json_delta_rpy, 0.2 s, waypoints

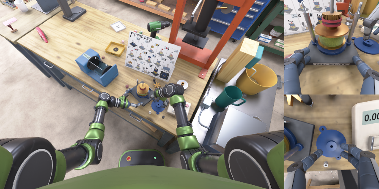R 469 -127 952, -2 -3 -100, -49 -87 3, 45, tips 0 -32 145, 12 30 146, -12 30 146. L 527 31 934, 57 -69 -45, -80 -60 -8, 109, tips 0 64 145, 12 -63 147, -12 -62 146. Base. Camera 93 -3 1802, 46 -1 -89, -2 -100 0

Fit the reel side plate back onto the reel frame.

{"right": {"position": {"x": 1.3, "y": 0.5, "z": -4.5}, "grip": 0.36, "thumb": {"thumb_x": 0.0, "thumb_y": 0.2, "thumb_z": 0.1}, "index": {"index_x": 0.0, "index_y": 0.4, "index_z": 0.1}, "middle": {"middle_x": 0.0, "middle_y": 0.4, "middle_z": 0.1}}, "left": {"position": {"x": -3.5, "y": 1.5, "z": -11.7}, "rotation": {"roll": 1.4, "pitch": 0.6, "yaw": -0.2}, "thumb": {"thumb_x": 0.0, "thumb_y": 0.2, "thumb_z": 0.1}, "index": {"index_x": 0.0, "index_y": 0.6, "index_z": -0.2}, "middle": {"middle_x": 0.0, "middle_y": -0.8, "middle_z": 0.1}}, "base": {"forward": 0.1, "left": 0.1, "turn_left": 0.0}}
